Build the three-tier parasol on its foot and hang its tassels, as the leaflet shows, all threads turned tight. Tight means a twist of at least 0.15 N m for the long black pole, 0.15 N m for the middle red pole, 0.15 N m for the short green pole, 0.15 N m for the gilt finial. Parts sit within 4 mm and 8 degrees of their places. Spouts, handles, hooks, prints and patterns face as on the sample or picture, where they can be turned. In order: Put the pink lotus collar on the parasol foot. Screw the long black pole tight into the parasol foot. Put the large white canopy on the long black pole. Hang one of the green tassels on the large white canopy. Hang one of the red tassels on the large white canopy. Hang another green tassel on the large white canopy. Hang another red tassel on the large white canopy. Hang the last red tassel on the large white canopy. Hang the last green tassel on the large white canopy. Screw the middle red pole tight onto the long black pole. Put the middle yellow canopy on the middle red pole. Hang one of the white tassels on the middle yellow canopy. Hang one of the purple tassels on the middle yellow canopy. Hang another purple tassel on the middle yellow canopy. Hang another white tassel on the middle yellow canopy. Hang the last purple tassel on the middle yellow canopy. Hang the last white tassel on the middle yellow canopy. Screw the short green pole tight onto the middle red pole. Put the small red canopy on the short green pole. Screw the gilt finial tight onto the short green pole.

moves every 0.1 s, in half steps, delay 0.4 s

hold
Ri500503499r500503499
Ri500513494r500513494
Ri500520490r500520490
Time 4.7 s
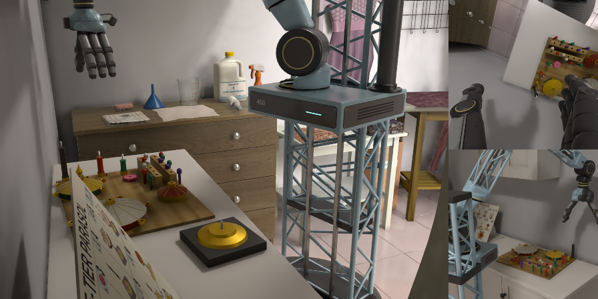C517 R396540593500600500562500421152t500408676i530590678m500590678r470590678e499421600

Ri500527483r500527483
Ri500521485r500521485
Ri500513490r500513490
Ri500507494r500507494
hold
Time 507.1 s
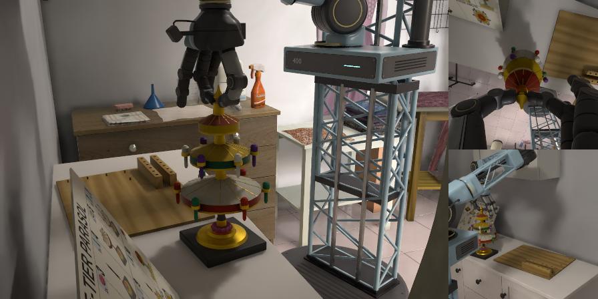C517 R495544463500600500444500583016t500477658i530595676m500516659r470595676e477451575

R498500499500414500500t500498500i500522486r500520488
R501500498500414500500t500501500i500514490r500518488e489530499
R500500500500414500500i500509492r500511492e489532499
R500502500500414500500i500511491r500507494e489532499
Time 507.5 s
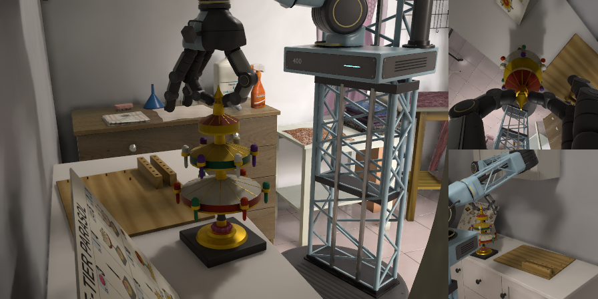C517 R495544463501600500411501546022t500474658i530597675m500519660r470597675e474457575

R501500498500416500500m500501500e492526498
R501500498499416502500i500507494r500503498e492526498
R501500498499414502500i500504497
R500500500500414500500e494524499
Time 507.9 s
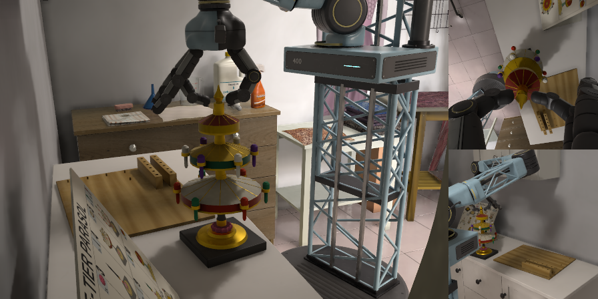C517 R495544463501600500401501486029t500472658i530615665m500524660r470621661e471464575

R503498499500414500500i500501499e494528494
R503500499500416500500
R503500499500416500500e496522495
R502500501500414500500
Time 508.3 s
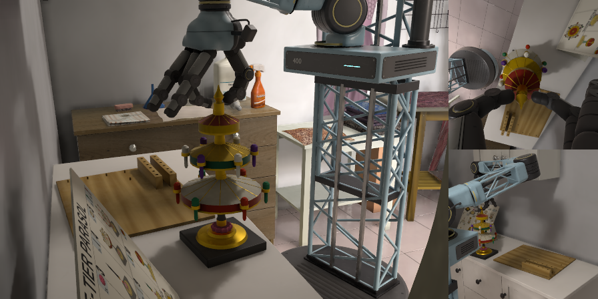C517 R495544462500600500426500432029t500472658i530624658m500525660r470625657e470469575

R500502500500414500500e495524497
R500500500499414502500e496520500
R502500501499416502500e496522500
R502500501499416502500e497518496
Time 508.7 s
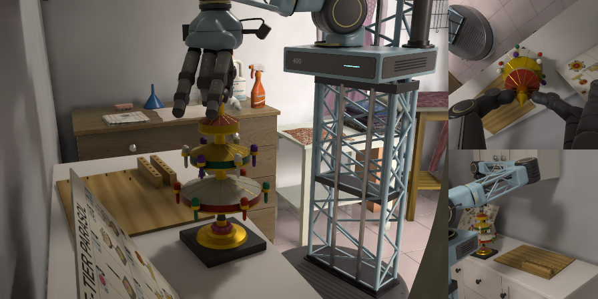C517 R495544462500600500478501403030t500472658i530625657m500525660r470625657e469474575

R502498501500414500500e497518496
R502500501502414501500e497518496
R502500501502414501500
R502500501500416500500e497514501
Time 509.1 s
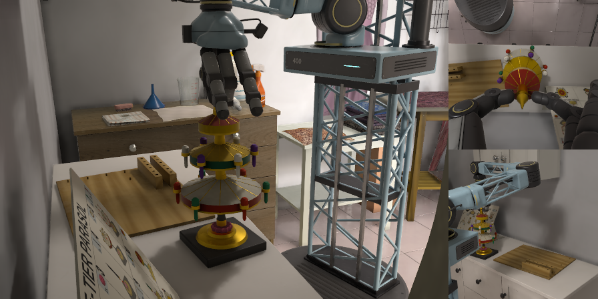C517 R495544462500600500538500407030t500472658i530625657m500525660r470625657e468478574

R502500501499416502500e496518503
R499500502499414502500
R501500503500414500500e497516501
R501500503500416500500e497518501
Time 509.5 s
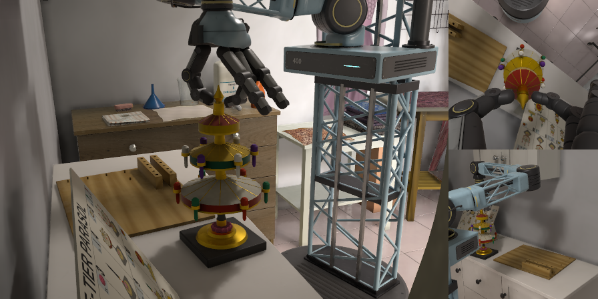C517 R495544463500600501584501445030t500472658i530625657m500525660r470625657e467482574

R499502502500416500500e497520501
R497498501499414502500e498516499
R500498500500414500500
R501500503500414500500e499512497
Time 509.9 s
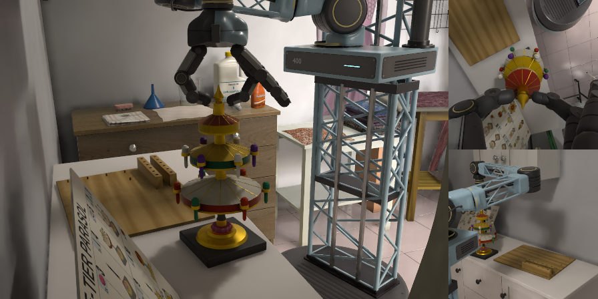C517 R496544463499600500600501503030t500472658i530625657m500525660r470625657e467484574

R499502502500416500500
R499502502499416502500e499514497
R498498499499416502500e499514497
R500498500500414500500
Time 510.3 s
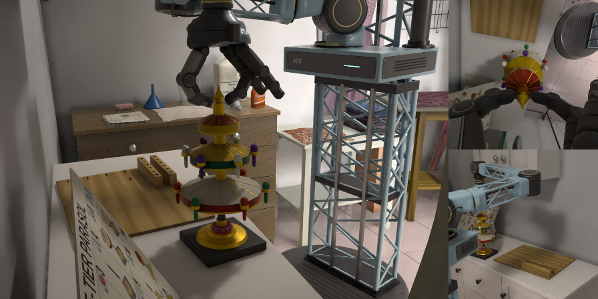C517 R495544463500600499581501559030t500472658i530625657m500525660r470625657e466488575

R498500499500420500500e500510496
R499500502500448500500
hold
hold
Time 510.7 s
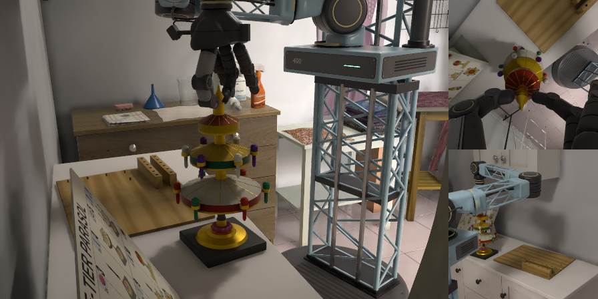C517 R495544463500600499533501594030t500472658i530625657m500525660r470625657e466491574

hold
hold
Rt500504500m500497500
Rt500505500m500495500
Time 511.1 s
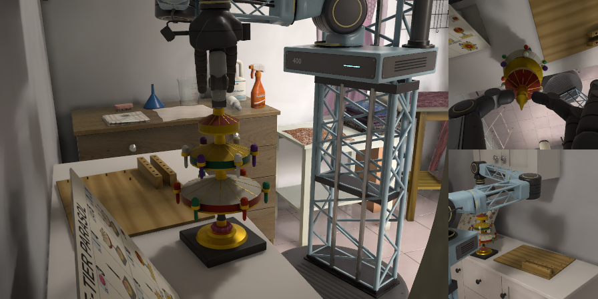C517 R495544463501600500495500600030t500472658i530625657m500525660r470625657e466492574

R500500500500502500500
R500500500500504500500t500504500m500495500
Rm500496500
R500500500500504500500t500503500m500496500
Rt500498500m500496501
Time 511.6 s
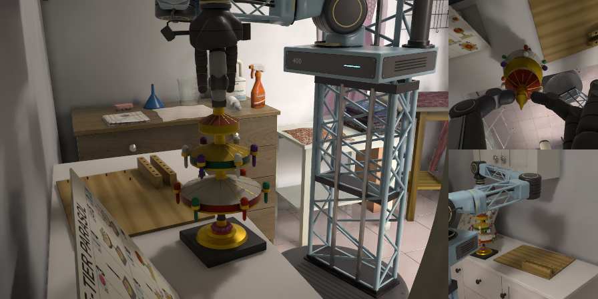C517 R495544463501600500495500600025t500475658i530625657m500523660r470625657e466492574

Rm500496501
R502502501500502500500t500501499i500499501m500498499
R500504500500508500500t500505498i500496504m500494496r500495504
R501506498500530500500t500508496i500493506m500490494r500493506e500502500
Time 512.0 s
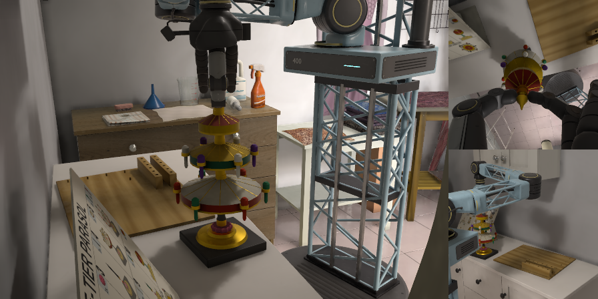C517 R495544463501600500498500600016t500478658i530625657m500518660r470625657e466492574

R501504498500556500500t500508496i500492507m500490494r500493506e500500500
R503504499500574500500t500508497i500490507m500489495r500492506
R503504499500582500500i500493505r500492506e501492498
R501504498500586500500i500494504r500492506
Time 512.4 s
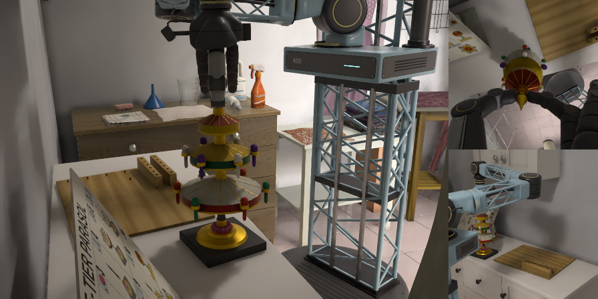C517 R495544463501600500501500600015t500478658i530624658m500515659r470623658e466491574

R501504498500586500500i500492505r500492505e501496498
R501504498500586500500r500492505
R501504498500586500500i500494503r500494504e502492496
R501504498500586500500i500495502r500494504
